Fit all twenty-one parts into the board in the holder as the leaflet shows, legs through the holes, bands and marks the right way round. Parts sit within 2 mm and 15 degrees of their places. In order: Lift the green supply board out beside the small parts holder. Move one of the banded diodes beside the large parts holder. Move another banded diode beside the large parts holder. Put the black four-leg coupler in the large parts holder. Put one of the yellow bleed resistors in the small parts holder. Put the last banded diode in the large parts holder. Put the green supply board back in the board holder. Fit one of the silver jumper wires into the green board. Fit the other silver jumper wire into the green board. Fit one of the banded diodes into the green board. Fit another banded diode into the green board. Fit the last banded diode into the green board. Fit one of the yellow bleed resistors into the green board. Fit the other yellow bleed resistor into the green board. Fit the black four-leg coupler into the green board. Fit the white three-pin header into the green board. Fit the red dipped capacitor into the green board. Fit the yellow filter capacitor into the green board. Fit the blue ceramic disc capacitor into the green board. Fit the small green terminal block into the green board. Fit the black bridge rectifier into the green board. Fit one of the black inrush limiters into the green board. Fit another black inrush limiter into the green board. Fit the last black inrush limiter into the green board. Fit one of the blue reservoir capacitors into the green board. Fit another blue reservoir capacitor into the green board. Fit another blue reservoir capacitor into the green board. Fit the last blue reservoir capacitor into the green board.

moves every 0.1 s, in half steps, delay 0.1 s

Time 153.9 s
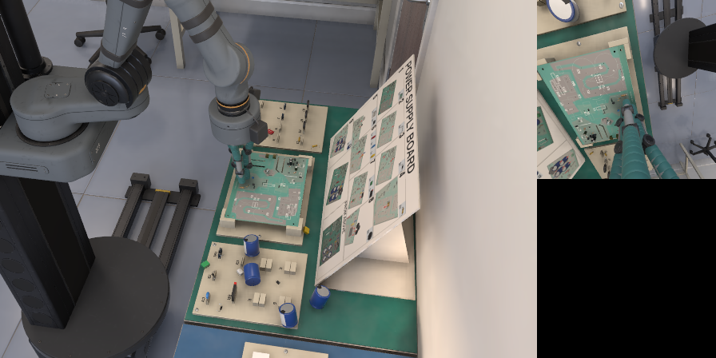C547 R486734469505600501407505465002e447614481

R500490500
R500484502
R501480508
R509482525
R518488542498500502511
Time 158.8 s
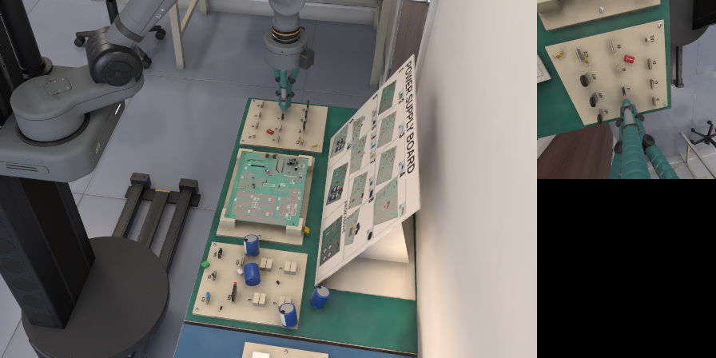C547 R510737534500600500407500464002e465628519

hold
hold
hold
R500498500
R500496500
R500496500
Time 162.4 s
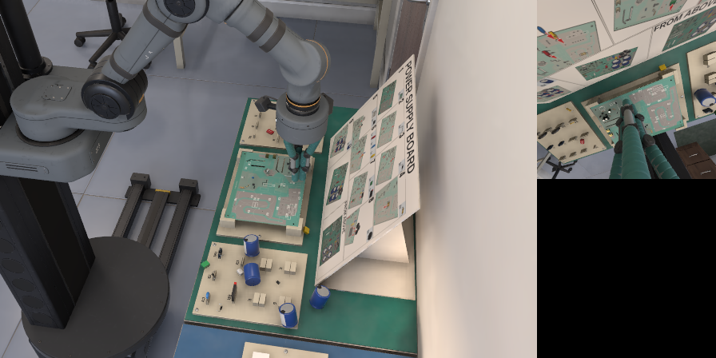C547 R516729465499600504522504402002e466624471

R500506484500484500500
R501508492500488500500
R499512496500490500500
R500514498
R500514500
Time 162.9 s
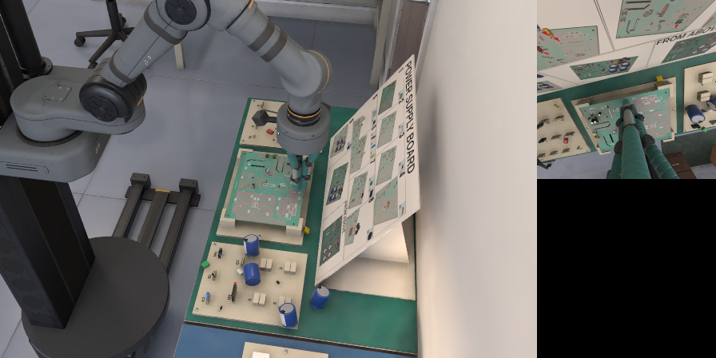C547 R516731461499600504536504407002e468625468

hold
R500502502
hold
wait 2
R500502500
R500504498498500498500
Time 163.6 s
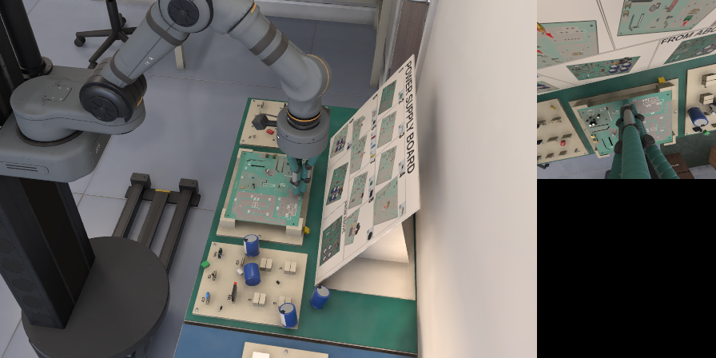C547 R516733461499600504536504407002e468626467

R500506498
R500504500
hold
hold
hold
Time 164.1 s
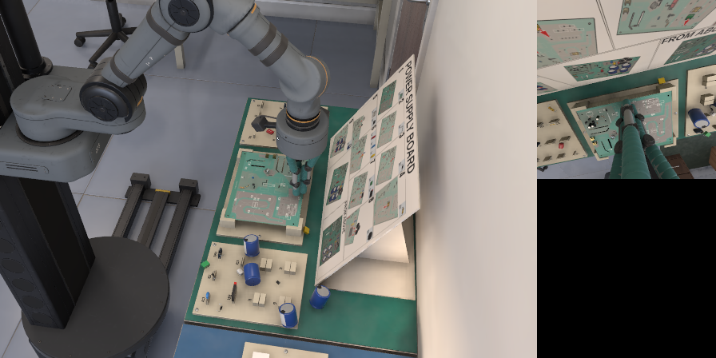C547 R516734460500600503537503407002e468626468

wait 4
R500502500
R500504500498500500500
R500504500
hold
R500502500
hold
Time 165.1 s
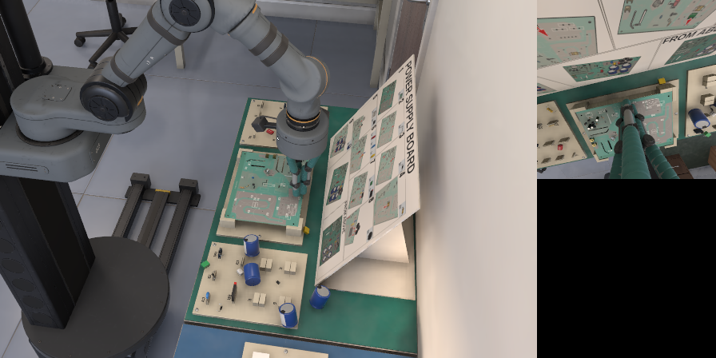C547 R516735460500600502537502407002e469626468

R500502500
hold
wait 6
R500500500500500500510
hold
hold
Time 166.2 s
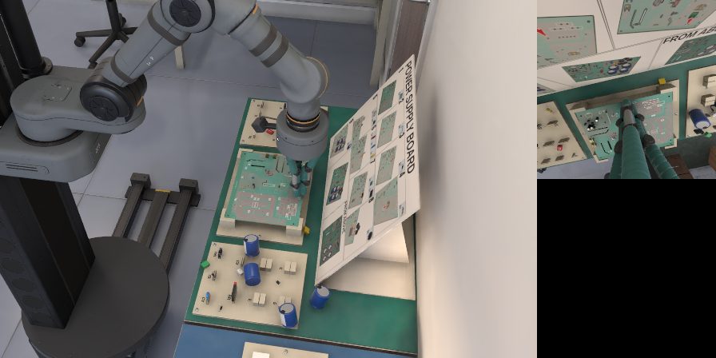C547 R516735460500600502537502407003e469626468

hold
hold
R500502500500500502492
hold
R500502500
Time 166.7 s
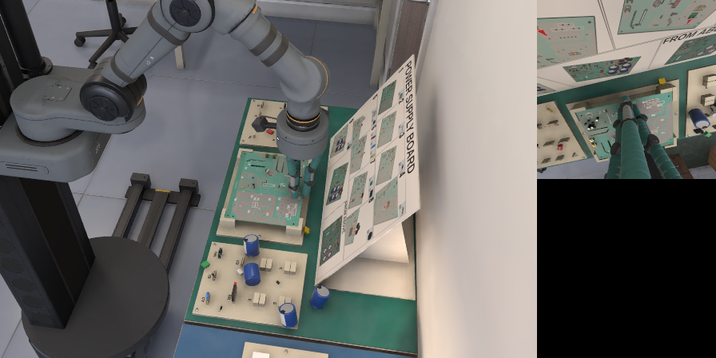C547 R516735461500600502536502407015e469626468

hold
hold
hold
R500498500
R500496500
R500492500
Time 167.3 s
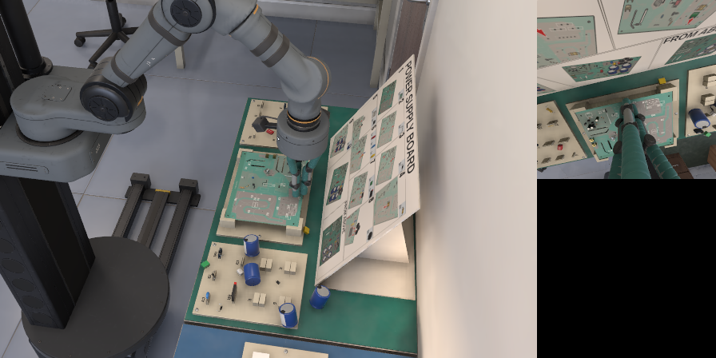C547 R516735461499600502537502407006e469626468

R500488500
R500484500502502498500
R500480498501504496500
R497478496503508494500
R495478495505514489521
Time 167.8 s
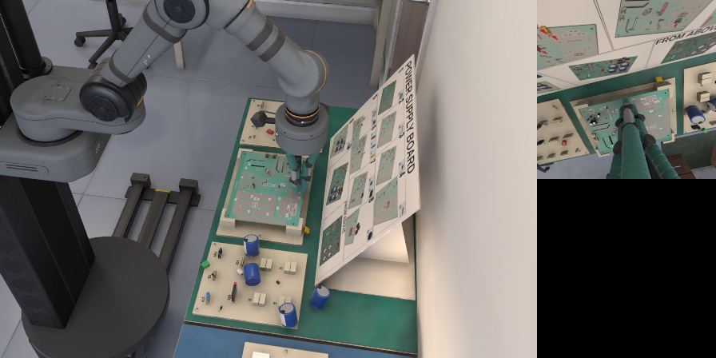C547 R516730460502600503535502406006e467625468

R490480489506518485500
R486482484510520483500
R481488478512522482500
R478494475513524480500
R476496471515524480500
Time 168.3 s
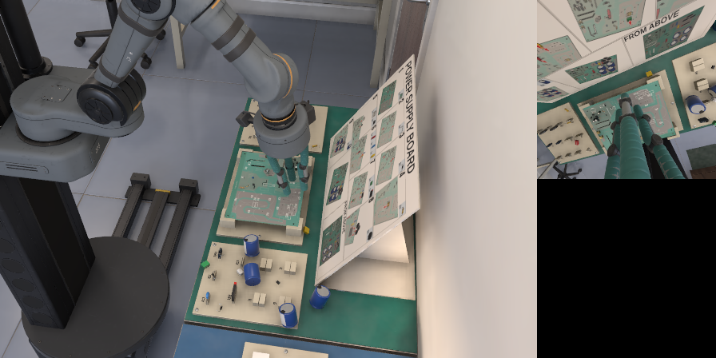C547 R513726456518598510517507402027e456618465

R474498469517524479500
R472498470518524481500
R471498468518524481500
R471498468520524481500
R469500466520522481500
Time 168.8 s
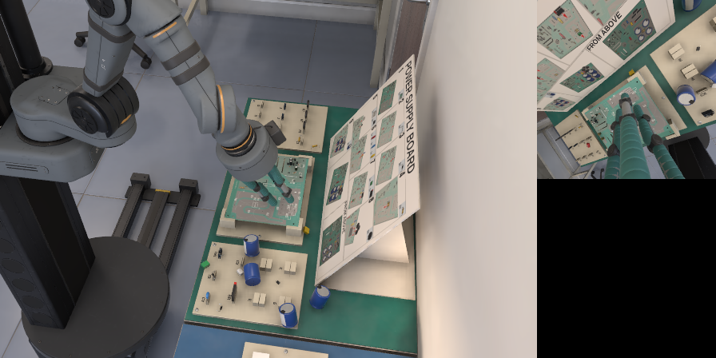C547 R505725447539590518496521402027e443615455

R471498466522522483500
R471498466522522483500
R471498466522520483500
R469498464524520483500
R469498464524518483500
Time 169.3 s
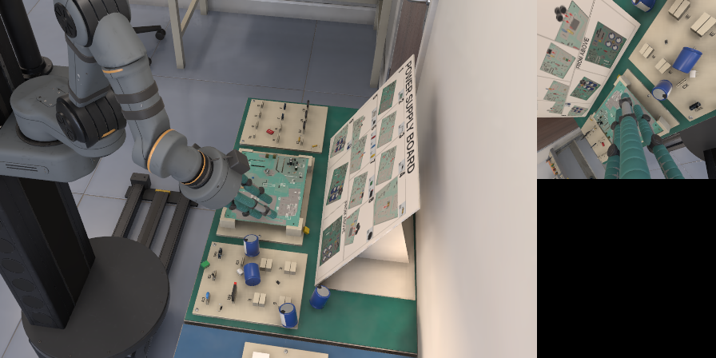C547 R497725438558578526481543412027e435615441

R469498464524518483500
R469498464526518484500
R467498464528516484500
R467498464528514484500
R469498464528514484500
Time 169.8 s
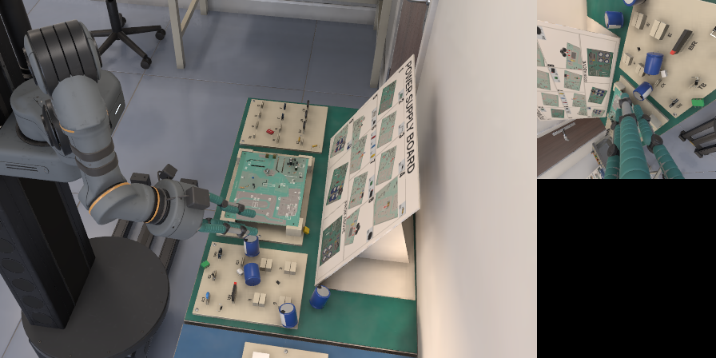C547 R488724427574560532476567430027e428621419

R469498466528514486500
R469498468530512486500
R469498468530512486500
R469498466530510486500
R470498470530510486500
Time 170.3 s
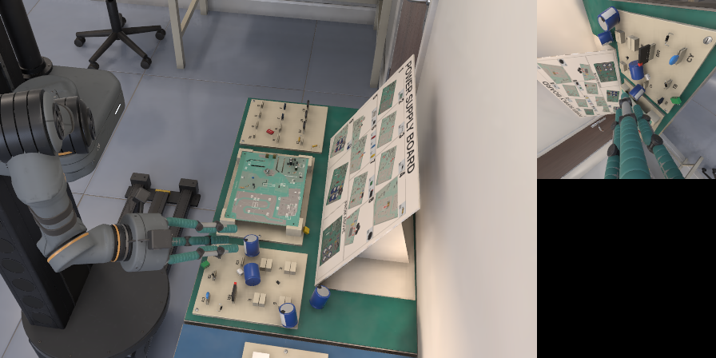C547 R480723418585539536479587455027e417634398

R472498472530508486500
R476502473529506488500
R481510478527506488500
R485518482523506489500
R488524486521504491500
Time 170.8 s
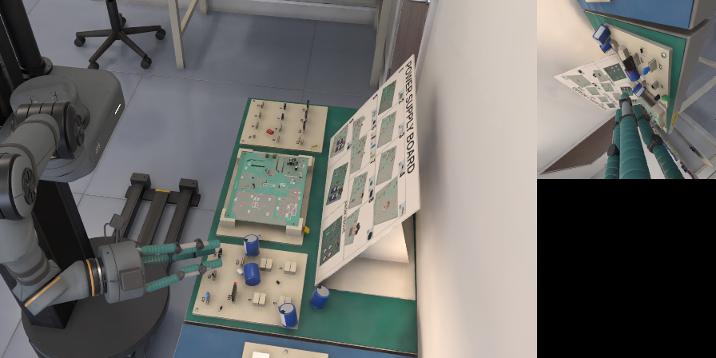C547 R473725410591518538488598482027e406650384

R490528489519502493500
R493530493515502494500
R495532497511502494500
R498530498508500497500
R500524500504500499500
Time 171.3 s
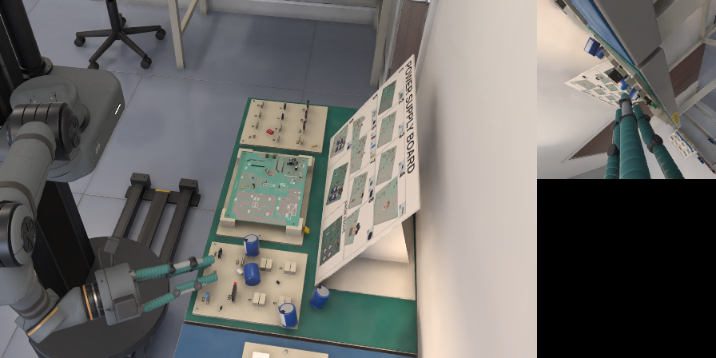C547 R471733408592506539494600498027e403667377

R502518500
hold
R500502500
hold
hold
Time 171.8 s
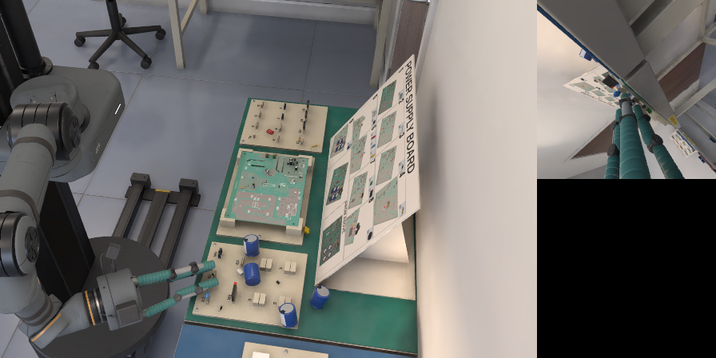C547 R471736408592506539494600499027e403672376

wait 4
R500502500
R500506500
R500508500
R500508500
hold
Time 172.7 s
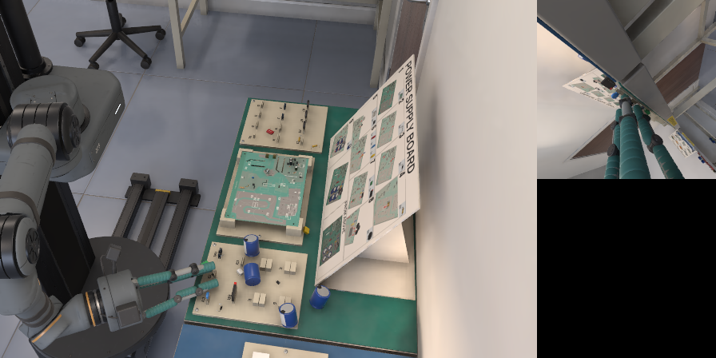C547 R471737408592506539494600498027e403673376

R500502500
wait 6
R498500500500498498500
R498500500502496498500
R500500500
hold
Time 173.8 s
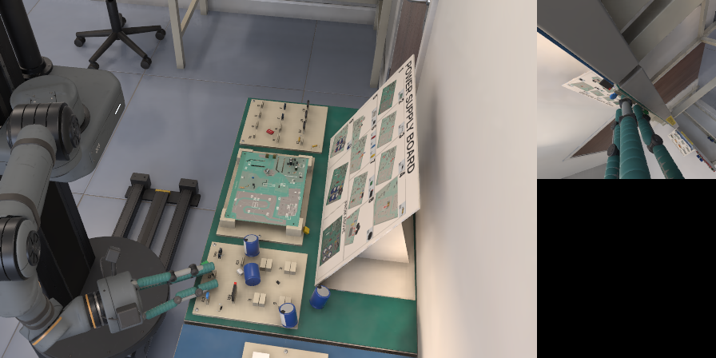C547 R471737408591505540495600499027e403674376

hold
R500500500500500500492
hold
hold
hold
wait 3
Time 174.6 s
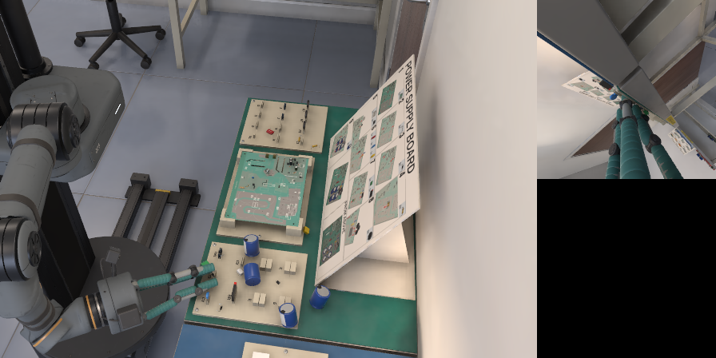C547 R471737408591505540495600499020e403674376

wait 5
R500498500
R500496500
R500496500
R500496500
R500494500
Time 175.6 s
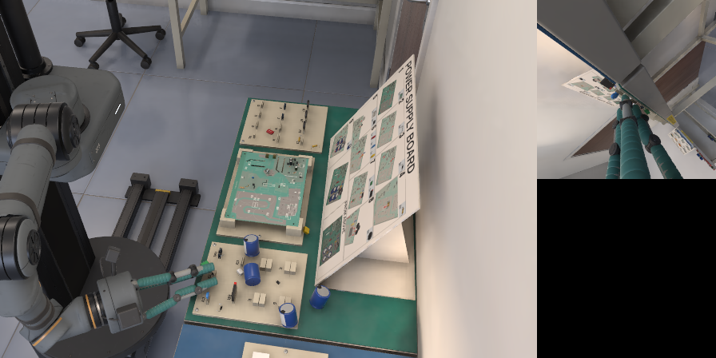C547 R471737408591505540495600499020e403674376

R500490500
R500484502496500501500
R502476502494500503500
R505470505491500507500
R508468511485500510500
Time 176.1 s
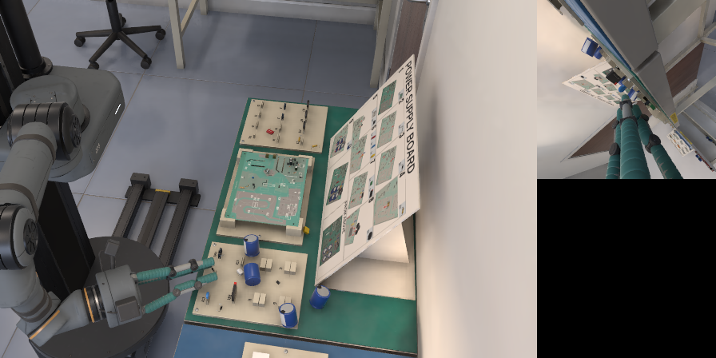C547 R471732408591508540493600496020e403668377

R515472520480498513500
R522480529476496515500
R527490537474494518500
R530498540472494520500
R532502544472492520500
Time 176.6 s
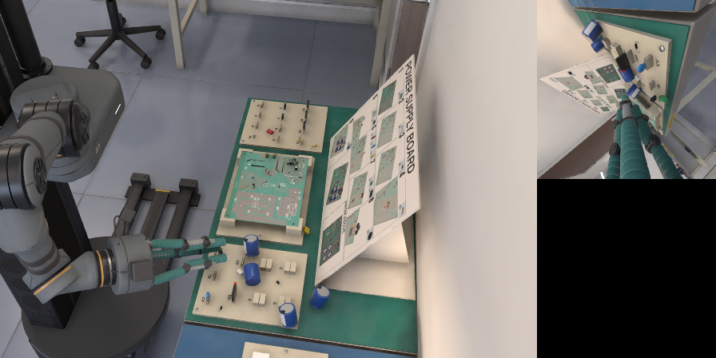C547 R477727416587530538479594474020e410647386

R535504546472490520500
R532504544474490520500
R532502542476492519500
R532502542478492519500e552450598
R533504548476488519500e552454616
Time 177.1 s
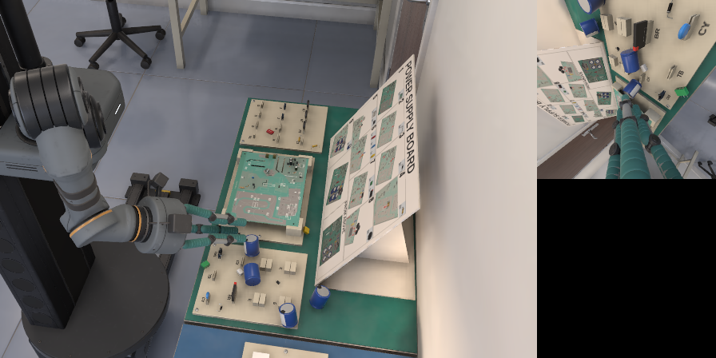C547 R485727428577554534466579449020e425630406

R537504551475486522500e553456624
R537502551475486524500e551460624
R537502549475486524500e545468619
R537504551477486523500e540476614
R537504551477484523500e537484606
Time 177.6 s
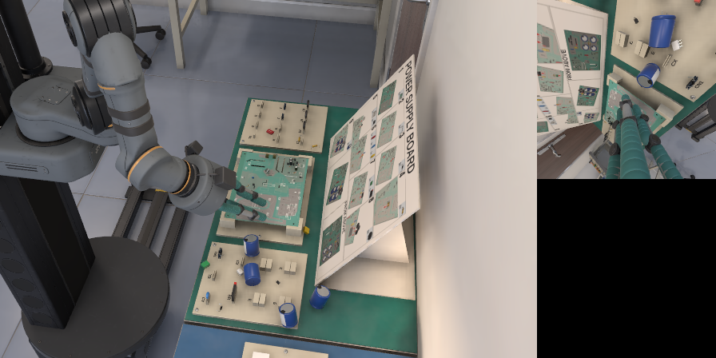C547 R495729442559576528460557428020e438619439

R535502550477484523500e531486593
R535502550479482525500e529490577
R535502550481482525500
R535502548483482525500
R533500546483482525500
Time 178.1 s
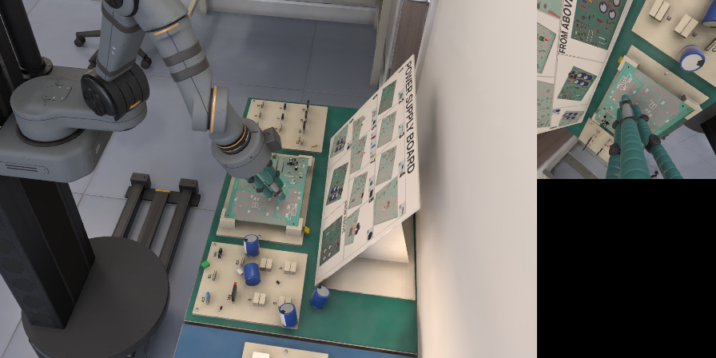C547 R504729456536592519465531412020e447616463

R530502542483484525500
R525502537485484522500
R520502530489484520500
R515502524491486519500
R513502518490488517500
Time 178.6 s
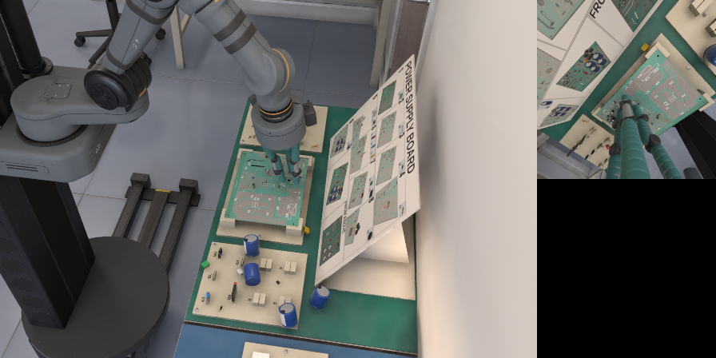C547 R512730467513599509476512404020e457619474

R510500513492490515500
R505502509493492511500
R501504504495494509500
R500508502499496504500
R500514500500498502500
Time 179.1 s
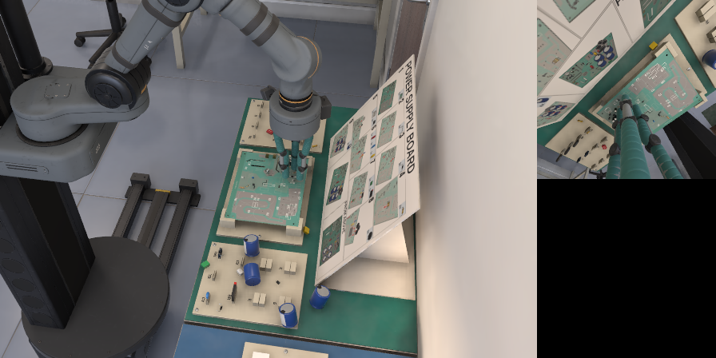C547 R513730470500600503483503402020e465623478

R500512498
hold
hold
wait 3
R500502500
R500504500500500502500
